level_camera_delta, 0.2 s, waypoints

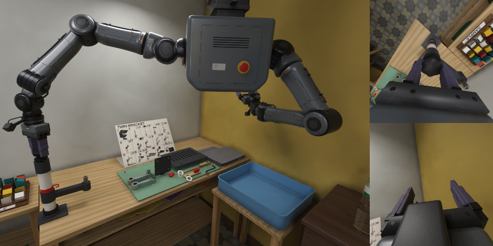R 392 107 1220, -10 -39 92, 99 -6 9, 94. L -584 330 708, 1 100 1, -92 0 40, 44. Base. Camera 1394, 1 26 97, 100 -2 0

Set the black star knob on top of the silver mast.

R500500500 L500503500500513500490 B500500500
